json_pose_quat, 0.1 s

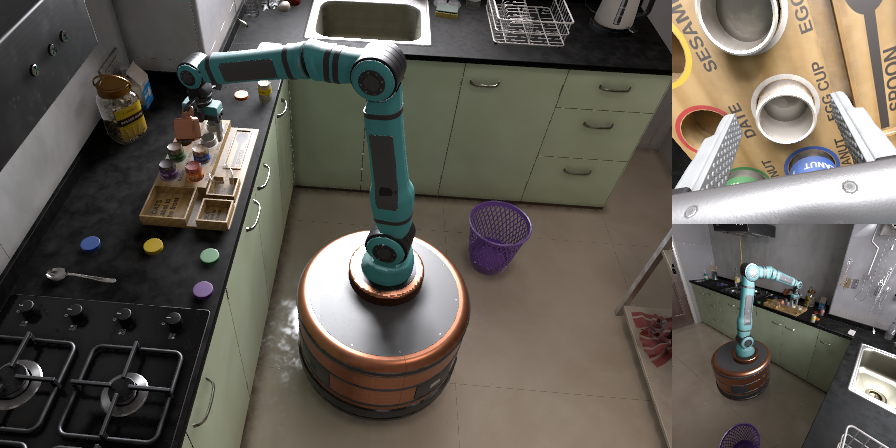R 176 612 885, -3 0 -100, -7 -100 0, 74. Base. Camera -1121 21 1953, 68 9 -73, 15 -99 2
{"arm": {"position": [0.176, 0.612, 0.885], "rotation": [0.001, 0.999, -0.035, -0.016], "gripper": 0.074}, "base": [0.000, 0.000, 0.000]}

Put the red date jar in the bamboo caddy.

{"arm": {"position": [0.212, 0.628, 0.927], "rotation": [-0.002, 0.998, -0.066, -0.013]}}
